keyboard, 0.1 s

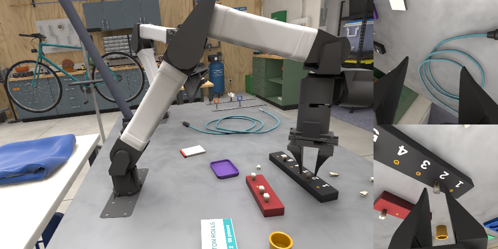R 244 282 449, -12 97 -20, 86 0 -50, 24. L -3 190 865, 26 87 -43, -2 45 89, 75. Camera 326, -3 32 95, 100 9 0

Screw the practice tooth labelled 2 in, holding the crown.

R> a1 f3 w1 q9
